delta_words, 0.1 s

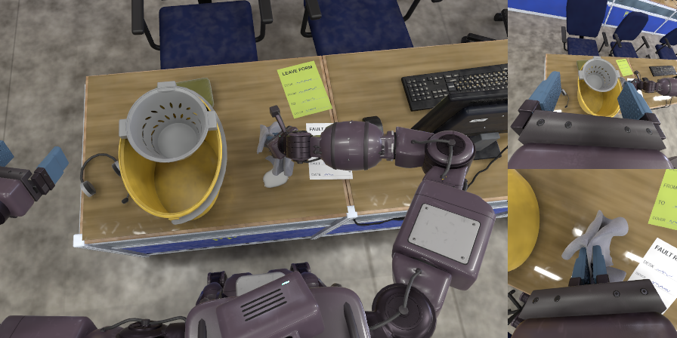R 71 1011 402, -33 84 43, 78 -1 63, 7. L -371 550 188, 17 46 87, 99 -10 -14, 94. Camera 1902, 1 96 29, 100 -1 0

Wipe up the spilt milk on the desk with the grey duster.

R right 3 down 39 near 31 tipnear 2 ccw 3 tipright 1 open 1 L right 0
